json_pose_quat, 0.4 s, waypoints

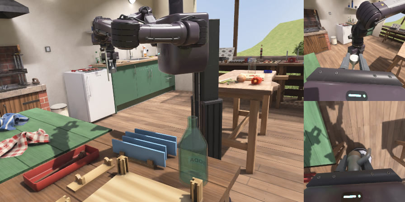R 356 -411 1075, 0 1 -100, -83 -55 -1, 42. L 396 -256 1250, -13 -96 -26, -99 14 0, 27. Base. Camera 496 1020 1239, -26 -93 -27, -96 29 -6
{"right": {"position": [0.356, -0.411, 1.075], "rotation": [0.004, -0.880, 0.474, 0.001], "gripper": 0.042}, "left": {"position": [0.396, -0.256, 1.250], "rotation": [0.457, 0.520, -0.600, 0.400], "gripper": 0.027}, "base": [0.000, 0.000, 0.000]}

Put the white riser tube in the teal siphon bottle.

{"right": {"position": [0.356, -0.409, 1.076], "rotation": [0.003, -0.881, 0.474, 0.001], "gripper": 0.022}, "left": {"position": [0.396, -0.254, 1.251], "rotation": [0.458, 0.520, -0.599, 0.401], "gripper": 0.013}, "base": [-0.008, 0.028, 0.095]}
